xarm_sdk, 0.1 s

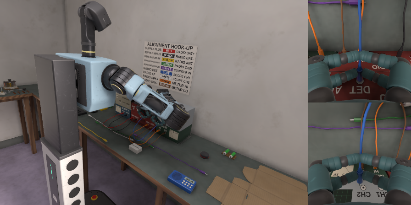R 410 -216 909, 4 0 -100, 0 100 0, 0, tips 19 -5 107, 19 6 107, -19 11 108, -19 -10 107. L 468 -41 883, 5 0 -100, 2 100 0, 0, tips 19 5 108, 19 -6 107, -19 -10 107, -19 11 108. Base. Camera -402 -761 1403, 76 57 -32, 62 -78 10
right.set_servo_cartesian([409.7, -216.1, 909.1, -179.8, 2.4, -179.7])
right.set_gripper_position(0)
right.move_thumb(18.6, -4.7, 107.3)
right.move_index(18.6, 6.4, 107.4)
right.move_middle(-18.6, 11.0, 108.2)
right.move_ring(-18.6, -9.9, 107.5)
left.set_servo_cartesian([467.5, -41.2, 883.4, 179.7, 2.9, 179.0])
left.set_gripper_position(0)
left.move_thumb(18.6, 5.1, 107.5)
left.move_index(18.6, -5.6, 107.3)
left.move_middle(-18.6, -10.1, 107.5)
left.move_ring(-18.6, 10.9, 107.7)
base.move(0.0, 0.0, 0.0)

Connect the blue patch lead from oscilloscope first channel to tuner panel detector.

right.set_servo_cartesian([410.8, -216.2, 908.6, -179.8, 2.3, -179.7])
right.set_gripper_position(2)
right.move_thumb(18.6, 4.1, 100.6)
right.move_index(18.6, -7.3, 95.7)
right.move_middle(-18.6, -4.8, 95.5)
right.move_ring(-18.6, 4.6, 95.8)
left.set_servo_cartesian([478.5, -40.8, 883.9, 179.8, 3.0, 179.1])
left.move_thumb(18.6, -4.4, 99.7)
left.move_index(18.6, 8.2, 95.3)
left.move_middle(-18.6, 3.8, 96.1)
left.move_ring(-18.6, -4.0, 96.1)
base.move(-0.1, 0.0, 0.0)
